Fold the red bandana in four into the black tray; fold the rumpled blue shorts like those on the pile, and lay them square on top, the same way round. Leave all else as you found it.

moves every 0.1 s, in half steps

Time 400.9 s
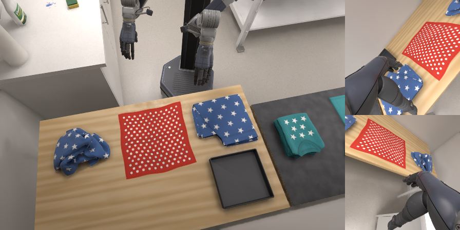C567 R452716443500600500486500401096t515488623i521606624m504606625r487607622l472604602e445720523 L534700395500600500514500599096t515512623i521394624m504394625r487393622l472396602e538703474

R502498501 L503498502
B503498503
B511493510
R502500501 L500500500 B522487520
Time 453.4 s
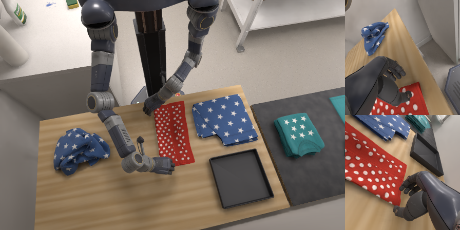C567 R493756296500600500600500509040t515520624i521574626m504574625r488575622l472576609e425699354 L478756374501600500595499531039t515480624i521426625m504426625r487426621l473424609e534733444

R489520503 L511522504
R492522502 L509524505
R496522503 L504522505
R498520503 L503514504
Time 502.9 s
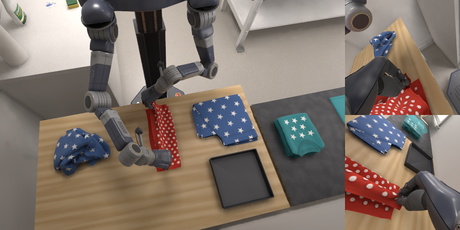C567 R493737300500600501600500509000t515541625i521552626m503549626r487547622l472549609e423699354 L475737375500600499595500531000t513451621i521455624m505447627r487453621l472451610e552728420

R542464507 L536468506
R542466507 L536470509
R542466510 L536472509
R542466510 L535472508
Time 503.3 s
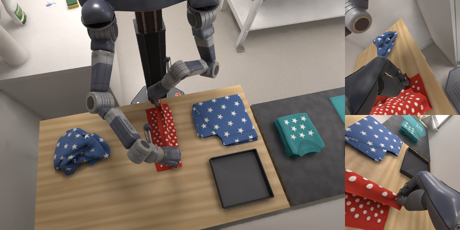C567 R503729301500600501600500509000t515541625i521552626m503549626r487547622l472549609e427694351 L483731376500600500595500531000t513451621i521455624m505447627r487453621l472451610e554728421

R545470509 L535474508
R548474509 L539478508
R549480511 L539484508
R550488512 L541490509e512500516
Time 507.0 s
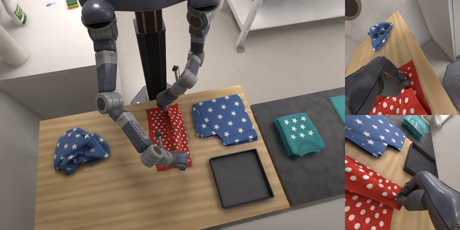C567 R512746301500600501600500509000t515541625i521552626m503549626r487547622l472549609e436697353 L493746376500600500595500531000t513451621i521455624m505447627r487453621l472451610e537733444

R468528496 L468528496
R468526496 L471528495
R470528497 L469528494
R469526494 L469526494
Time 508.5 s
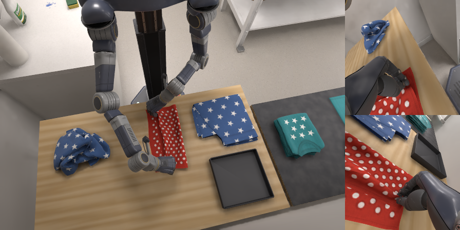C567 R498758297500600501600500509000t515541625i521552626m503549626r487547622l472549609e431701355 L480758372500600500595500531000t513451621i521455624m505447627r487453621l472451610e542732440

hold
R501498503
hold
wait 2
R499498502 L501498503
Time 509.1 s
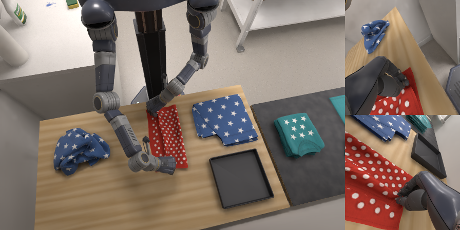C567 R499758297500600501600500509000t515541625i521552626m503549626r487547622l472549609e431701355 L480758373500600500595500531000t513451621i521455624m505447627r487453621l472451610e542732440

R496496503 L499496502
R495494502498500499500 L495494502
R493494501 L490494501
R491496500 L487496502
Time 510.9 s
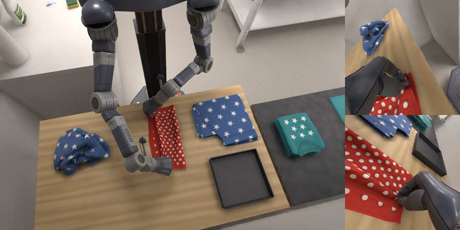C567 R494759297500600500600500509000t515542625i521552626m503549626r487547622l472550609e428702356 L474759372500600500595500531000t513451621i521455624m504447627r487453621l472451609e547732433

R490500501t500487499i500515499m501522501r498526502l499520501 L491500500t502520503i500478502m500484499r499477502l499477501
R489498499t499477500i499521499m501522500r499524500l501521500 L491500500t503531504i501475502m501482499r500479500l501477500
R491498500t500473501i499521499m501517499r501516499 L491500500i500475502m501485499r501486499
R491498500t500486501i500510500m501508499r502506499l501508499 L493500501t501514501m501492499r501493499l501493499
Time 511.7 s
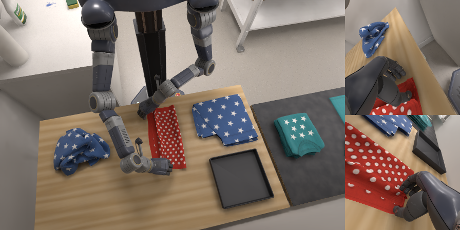C567 R490760296500600500600500509040t515519624i521575625m504574625r488574622l473576609e426702356 L471759371500600500595500531040t515481624i521426626m504426625r488426622l472424610e549731428

R491498500 L491500500
R491498500 L493498501
R491498500 L493498501
R493498501 L493500501
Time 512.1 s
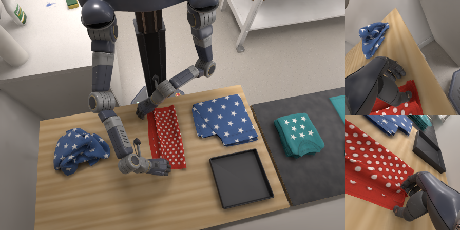C567 R488760295500600500600500509040t515520624i521574625m504574625r488574622l473576609e425702356 L469759371500600500595500531040t515481624i521426626m504426625r488426622l472423610e549730425

R495498502 L495500502
hold
hold
hold
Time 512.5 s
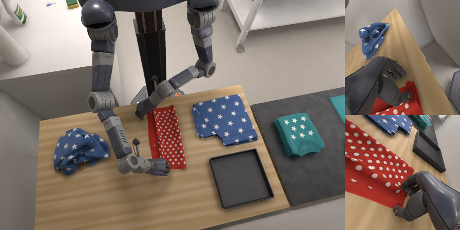C567 R488759295500600500600500509040t515520624i521574625m504574625r488574622l473576609e425702356 L468759370500600500595500531040t515481624i521426626m504426625r488426622l472423610e549730424

R495500502 L493500501
R484500500 L485500498
R473500499 L477500496502502501500
R465498497501500498500 L470500492
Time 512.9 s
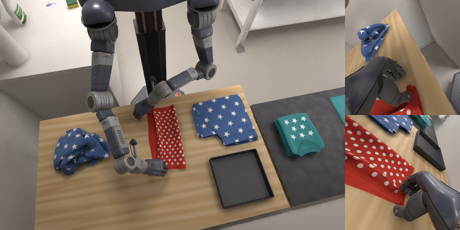C567 R483760294500600500600500509040t515520624i521574625m504574625r488574622l473576609e424702356 L464760369500600501595500530040t515481624i521426626m504426625r488426622l472423610e549729420

R457492494 L463492488500500500500
R455482495 L460484489
R460468498500502500500 L472470489500498500500
R465458501500504500500 L489458491500494500500
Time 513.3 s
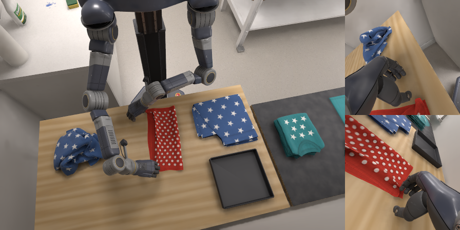C567 R474755293501600500600499508040t515520624i521574625m504574625r488574622l473576609e418702357 L457755366500600501595499532040t515481624i521426626m504426625r488426622l472423610e547725409

R472454505499510502500 L510454494499488502500
R477452508499518502500 L526454494499482502500
R481456510500522500500e465504517 L536456493500478500500
R484460512501524498500 L539460492500474500500
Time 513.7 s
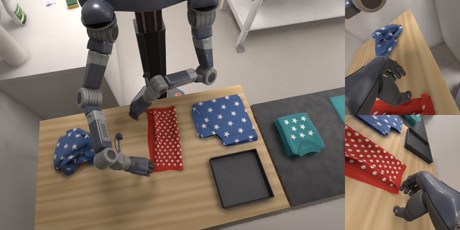C567 R469745294500600499600499494040t515520624i521574625m504574625r488574622l473576609e411703361 L462745365500600501589500545040t515481624i521426626m504426625r488426622l472423610e548725409

R488466514500524500500 L543466489500472500500
R492472518500524500500 L547472490501474498500
R496478523500522500500 L551478487501476498500
R497480526500520500500 L552482485498476499500
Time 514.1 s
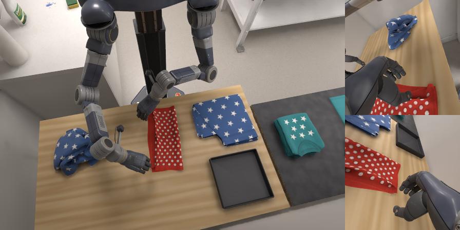C567 R467740298501600499597499477040t515520624i521574625m504574625r488574622l473576609e406707366 L473740361500600501579500562040t515481624i521426626m504426625r488426622l472423610e549726414

R497484526502518501500 L552486485498478499500
R499488527502516501500 L552488485500480500500e512502516
R500490528500516500500 L552490485500480500500
R501492531500514500500 L550492484500480500500
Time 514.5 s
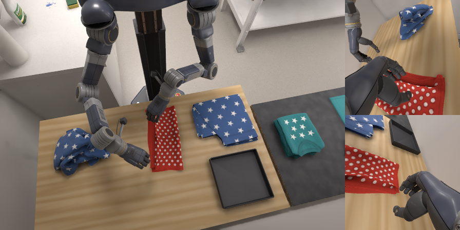C567 R466738303500600500594499466040t515520624i521574625m504574625r488574622l473576609e404711372 L483737358499600500569500572040t515481624i521426626m504426625r488426622l472423610e551728419

R502494529500512500500 L545494486500484500500
R502496524500510500500 L538496489501488498500
R502498517500506500500 L529498493501492498500
R503498511500504500500 L519500495500494500500
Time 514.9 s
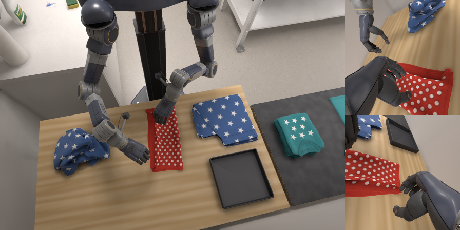C567 R467737308501600500591499459040t515520624i521574625m504574625r488574622l473576609e403714376 L491737355500600501562500579040t515481624i521426626m504426625r488426622l472423610e552728422

R503498506 L510500499
hold
hold
hold
R502498508500502500500 L506498497500498500500
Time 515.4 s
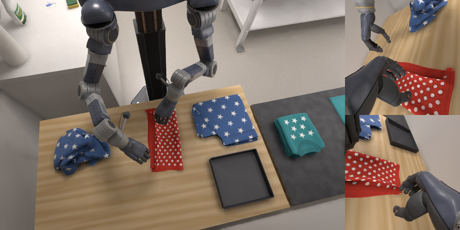C567 R467737308501600500591499458040t515520624i521574625m504574625r488574622l473576609e404715377 L492737355499600501560500580040t515481624i521426626m504426625r488426622l472423610e552729423

R505500516502506501500 L514500492500496500500
R509500525502510501500 L524500486502494501500
R512500532503512499500 L532502479501494503500
R515504538505516498500 L541506472501492503500
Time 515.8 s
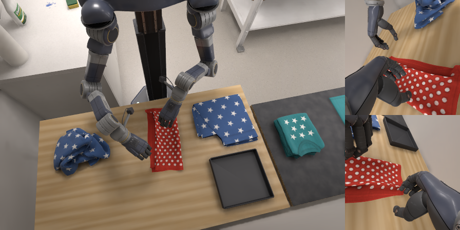C567 R469737314501600502587500450040t515520624i521574625m504574625r488574622l473576609e404717380 L498737351498600502557500582040t515481624i521426626m504426625r488426622l472423610e553728422

R517508544505520498500 L544508470503488502500
R521514548504522500500e511524538 L546512466503486502500
R523518549504522500500 L542516466503486504500
R525522549505520498500 L532522468503486504500
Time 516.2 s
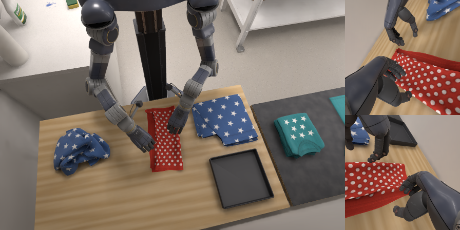C567 R474741324502600505578502437040t515520624i521574625m504574625r488574622l473576609e407723389 L507740343496600504548499588040t515481624i521426626m504426625r488426622l472423610e554728422

R527526545505520498500 L520528468501486503500
R527534538503518499500 L510536474502488501500
R526542531503516499500 L506542481502490501500
R521540523503512499500 L503540486502492501500
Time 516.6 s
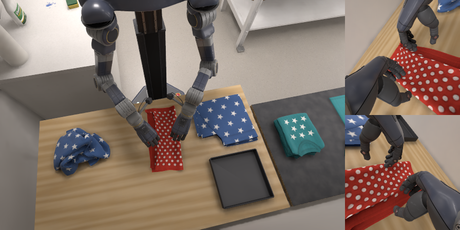C567 R479749332504600508569503427040t515520624i521574625m504574625r488574622l473576609e414729400 L510749337494600506541497591040t515481624i521426626m504426625r488426622l472423610e554728423

R516536516500508500500 L500534491500492500500
R512526511500506500500 L500526496
R508518507 L498518499499498502500
L500508500500498500500
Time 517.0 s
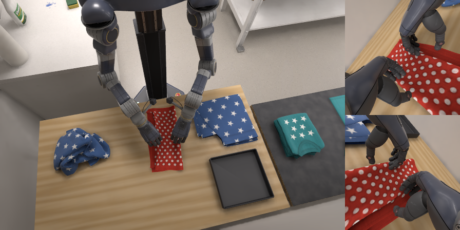C567 R482754333504600508566503425040t515520624i521574625m504574625r488574622l473576609e418731405 L509754336493600506538497593040t515481624i521426626m504426625r488426622l472423610e552729424

R501502503
hold
hold
L501500503
hold
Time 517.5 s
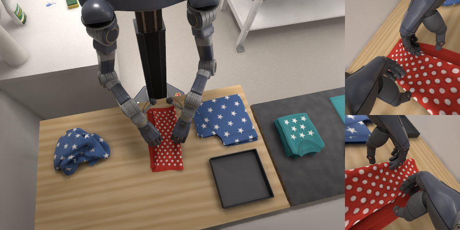C567 R482754333504600508566503425040t515520624i521574625m504574625r488574622l473576609e418731406 L510754336494600506537497593040t515481624i521426626m504426625r488426622l472423610e552729424

R499500502
R499502502498500499500 L499502502499500502500
R499504502 L497504501497500501500
R499506502497502498500 L498508503497500501500
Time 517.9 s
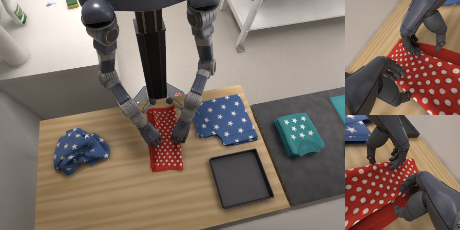C567 R482755333505600507566502425040t515520624i521574625m504574625r488574622l473576609e419731407 L509755336493600505537498593040t515481624i521426626m504426625r488426622l472423610e552729425

R499510502 L496510503496500500500
R500514504495500497500 L496512503495500502500
R498514503494500499500 L496512503495500502500
R499510502494500499500 L499512502495500502500
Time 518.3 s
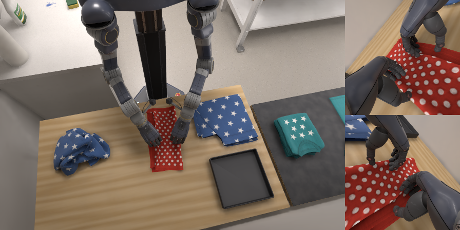C567 R482758333507600503565498424040t515520624i521574625m504574625r488574622l473576609e423732413 L509758336492600501537502593040t515481624i521426626m504426625r488426622l472423610e550730428

R499508502497500498500 L499510502
R499506502 L499506502
R499504502498500499500 L497502501498500499500
hold
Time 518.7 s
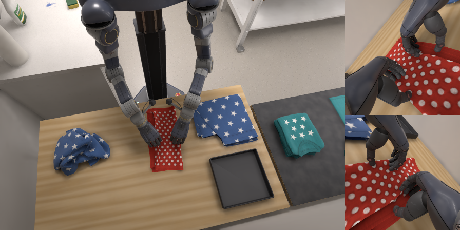C567 R482759333508600502565496424040t515520624i521574625m504574625r488574622l473576609e425732416 L508759336492600500537503593040t515481624i521426626m504426625r488426622l472423610e548731430

L499500502
hold
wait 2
R499502502 L501502503
R499508502 L499506502
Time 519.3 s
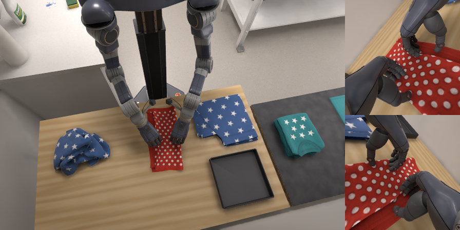C567 R482759333508600502565496424040t515520624i521574625m504574625r488574622l473576609e426733417 L508760336492600499537504593040t515481624i521426626m504426625r488426622l472423610e548731430

R501512503 L499508502
R502512501 L499508502
R499510502 L499508502
L499506502
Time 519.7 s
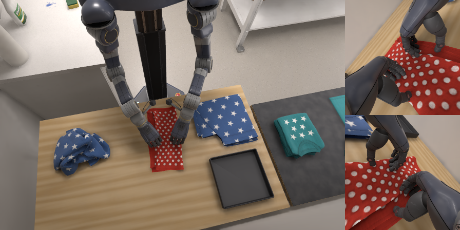C567 R482761333508600502565496424040t515520624i521574625m504574625r488574622l473576609e426732417 L508761336492600499537504593040t515481624i521426626m504426625r488426622l472423610e548731431

R500508500
hold
R500506500
R502504501
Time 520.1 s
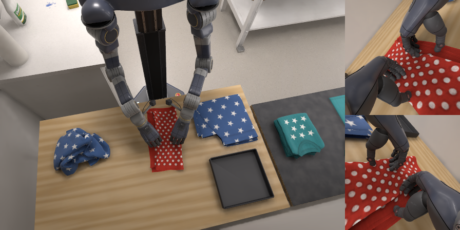C567 R482761333507600502565497424040t515520624i521574625m504574625r488574622l473576609e426732417 L508761336492600500537503593040t515481624i521426626m504426625r488426622l472423610e548731430

hold
Rt500499501
R499504502
Lt501500501
hold
Rt499499500
hold
Rt500505500i500496500m500495500r500495500l500495500 Lt500494500i500507500m500504501r500506499l501504500
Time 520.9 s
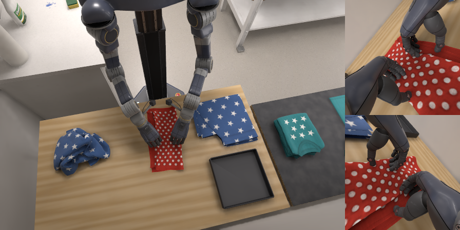C567 R482761333507600502565497424039t515520624i521574625m504574625r488574622l473576609e426733417 L508761336492600500537503593040t515481625i521426626m504426625r488426622l472423610e548731430

R500504500 Lm500504500
Ri500496500m500495500r500495500l500495500 L499504502t500493499i500507499m500505500r500506500
Rt500505500i500496500m500495500r500495500l500495500 Lt500493500i500507500m500505500r500504500l500503500
Rt500505500i500496500m500495500r500495500l500495500 Lt500494500i500506500m500505500r500505500l500504500
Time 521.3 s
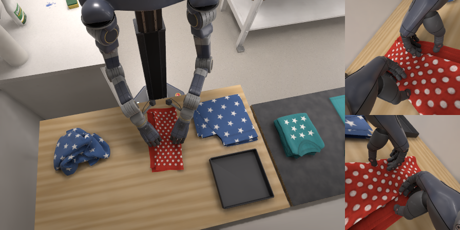C567 R481761333507600502565497424031t515523625i521570625m504568625r488569622l473571609e426733417 L508761336492600500537503593029t515476625i521433625m504431625r488432622l473427610e548731430

R502504501t500506500i500496501m500495500r500495500l500495500 L499506502t500495500i500505500m500505500r500505500
Rt500506500i500496501m500494500r500495500l500495500 Lt500494500i500507500m500505500r500505500l500505500
Rt500506500i500495500m500494500r500495500l500495500 Lt500494500i500506500m500505500r500505500l500505500
Rt500506499i500492499m500494499r500495500l500495500 L500504500t500493500i500507500m500505500r500505500l500506499
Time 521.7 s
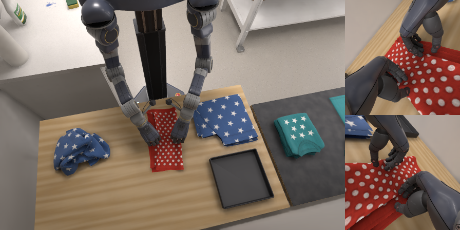C567 R481761333507600502565497424018t515529625i521564626m504560626r488561622l472563609e426733417 L508761336492600499537503593015t515470625i521443626m504438625r488439622l473434610e548731430

Rt500507499i500493499m500494499r500494500l500495500 Lt500493500i500507500m500505500r500505500l500506499
Rt500506500i500494500m500495500r500494500l500495500 Lt500493499i500507499m500505500r500505500l500505500
Ri500495500m500496500r500494500l500495500 Lt500492499i500507498m500505500r500505500l500504500
R499506502t500505500i500495500m500495500r500494500l500495500 Lt500493499m500506499r500505500l500505500
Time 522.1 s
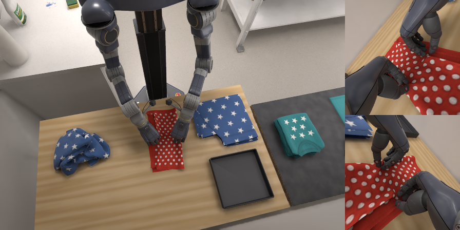C567 R482761333508600502565496424006t515534625i521556626m504554625r487554622l472557609e426733417 L508761336492600499537503593002t515464625i521450625m504444626r487445622l472441609e548731430

Rt500507500i500494500m500495500r500494500l500495500 L501504503t500498499m500506499r500505500l500505500
R500504500t500507499i500494499m500495500r500495500l500495500 L501506503m500506499r500506500l500505500
Rt499508499i500493498m500496500l501496500 Lm500506499l500505500
R502504501t499508499 L499508502m500506499l500505500
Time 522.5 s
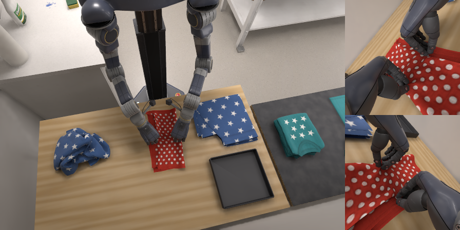C567 R481761333508600502565496424000t516539625i521550625m504548625r487548622l472550609e426733417 L508761336492600499537504593000t515465625i522451625m504448626r487451622l472447609e548731430

Lt501491498i499503499m500502499l500504500
Rt500506499i500499500l500499500 Lt502475490i498511495m500505496
Rt502519492i499490496m501495497 L500506504t505462481i497519491m501509494
R500506500t504533483i498481492m501491495 Lt506458477i498522489m501511494
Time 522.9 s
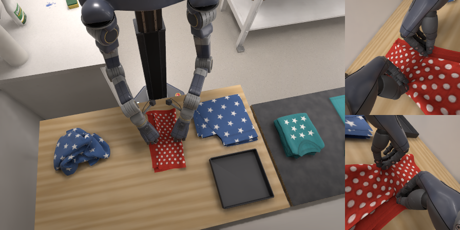C567 R482761333508600502565496424000t515543625i522551626m504546625r487547622l472549609e426733417 L508761336492600499537504593000t515463624i521450625m504449625r487453622l472451609e548731430

Rt506541474i497476487m501489493 L499506502
Rt506537476i497475487 Li497523488m500511494
Rt507535477m502491495 Lt506459476m500512494
R501504503t506535478
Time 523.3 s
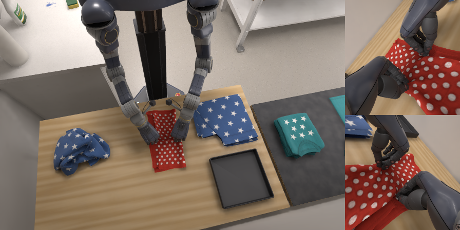C567 R482761333508600501565496424000t515548623i522552626m505545624r487547622l472549609e426733417 L508761336492600499537504593000t515462624i521450626m503449625r488453622l472451609e548731431

L500506504
Lt504460477
L498506503t504460477
hold
hold
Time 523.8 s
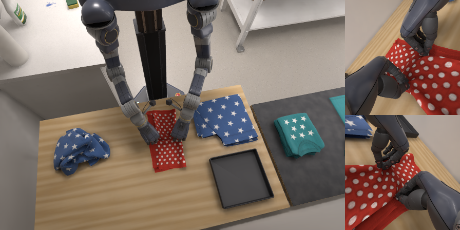C567 R482761333508600501565496424000t514548623i522552626m504544624r487547622l472549609e426733417 L508761336492600499537504593000t518461624i521449626m508450625r487453622l472451609e548731431

hold
hold
L498508503
hold
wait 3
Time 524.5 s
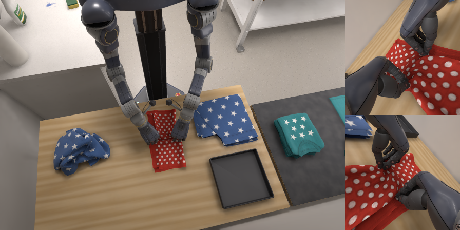C567 R482761333508600501565496424000t514548623i522552626m504544624r487547622l472549609e426733417 L508761336492600499537504593000t519459624i521449626m508450625r487453622l472451609e548731431

hold
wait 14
R501500503 L500504504
R501496503 L500500504
R499490502 L498492503
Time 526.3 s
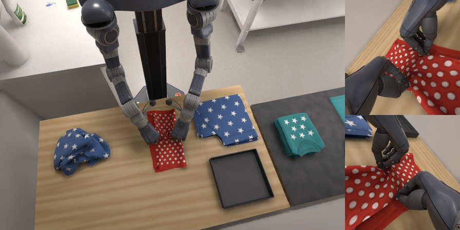C567 R482761333508600502565496424000t514549623i522552626m504544624r487547622l472549609e426733417 L508761336492600499537504593000t519459624i521449626m508450625r487453622l472451609e548731431

R499482502 L498484503
R499476502 L501478503t502463478
R501474503 L501474503
R501474503 L499472502
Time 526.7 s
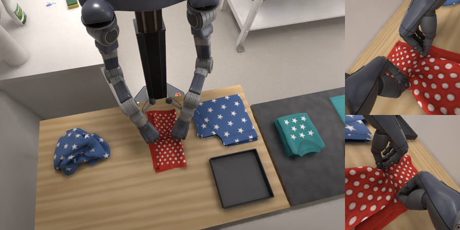C567 R482756333508600502565496424000t514549623i522552626m504544624r487547622l472549609e424732414 L508757336492600499537503593000t519459624i521449626m508450625r487453622l472451609e549731429

R499474502 L499472502502502501500
R499472502t501495501i499499499m500506501r500504500l500504500 L500474504
R499474502502500501500t500494501i500499500m500506502 L498474503
R501476503t500496500 L499476502
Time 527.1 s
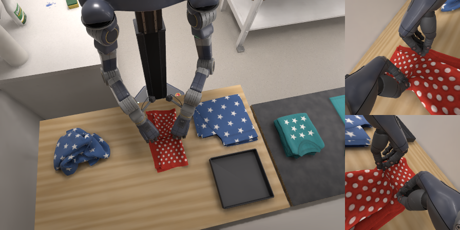C567 R482751333507600502565497424000t515546623i522554626m504546624r488549622l473551609e421732410 L508752336492600500538503592000t519459624i521449626m508450625r487453622l472451609e550730427

R499480502t500503498i500494498m499503501 L499480502
R499486502t499500499i500496498m499503501 L501486503
R501490503t499501499i499496499 L501490503
Ri499497499 L501494503
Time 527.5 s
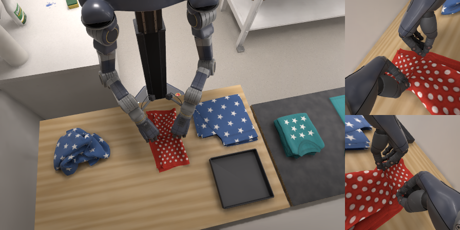C567 R482747333507600502565497424000t515545622i523553626m504547624r487551622l472553609e419731407 L508748336492600500538503592000t519459624i521449626m508450625r487453622l472451609e551729425

Rt499500500
hold
hold
R501502498499502502500i501501500l500501500
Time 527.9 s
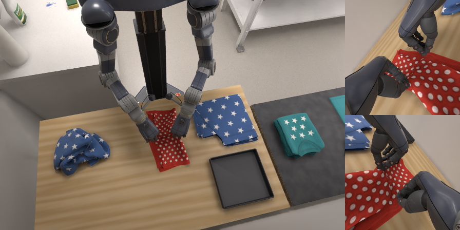C567 R482747333507600502565497424000t514543623i522551626m503549625r487551622l472553609e419731407 L508748337492600500538503592000t519459624i521449626m508450625r487453622l472451609e551729425

R502504497498504503500t500493501i501509502m499509502r499508501l499508501
R501506498497504505500t500477502i503522503m498523503r499522501l498517502
R503506499t500468500i502531501m500528500r500525500l500525501
R502508501498502503500t500474499i500527499r501522499l500520500
